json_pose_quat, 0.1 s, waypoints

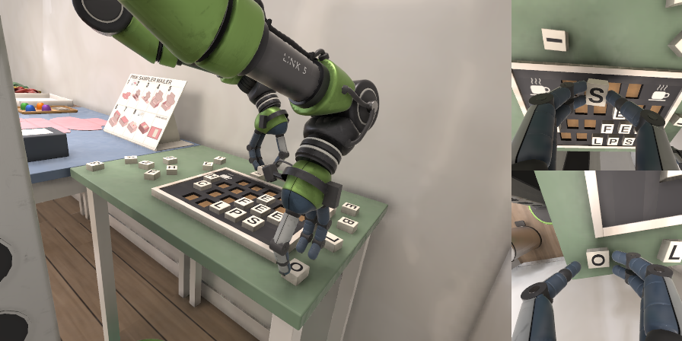R 225 -263 41, 2 0 -100, 100 7 2, 45, tips 0 -32 146, 12 30 147, -12 30 147. L 430 -1 77, -4 -3 -100, 10 -99 2, 25, tips 0 21 145, 12 -21 146, -12 -22 146. Base. Camera -89 -453 296, 69 65 -32, 71 -70 9
{"right": {"position": [0.225, -0.263, 0.041], "rotation": [0.006, 0.683, 0.730, 0.007], "gripper": 0.045, "thumb": [0.000, -0.032, 0.146], "index": [0.012, 0.030, 0.147], "middle": [-0.012, 0.030, 0.147]}, "left": {"position": [0.430, -0.001, 0.077], "rotation": [0.013, 0.998, 0.052, -0.019], "gripper": 0.025, "thumb": [0.000, 0.021, 0.145], "index": [0.012, -0.021, 0.146], "middle": [-0.012, -0.022, 0.146]}, "base": [0.000, 0.000, 0.000]}

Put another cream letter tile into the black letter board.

{"right": {"position": [0.225, -0.263, 0.042], "thumb": [0.000, -0.031, 0.146]}, "left": {"position": [0.402, -0.084, 0.073], "rotation": [0.026, 0.998, 0.055, -0.024], "gripper": 0.010, "thumb": [0.000, 0.010, 0.141], "index": [0.012, -0.012, 0.144], "middle": [-0.012, -0.013, 0.144]}}
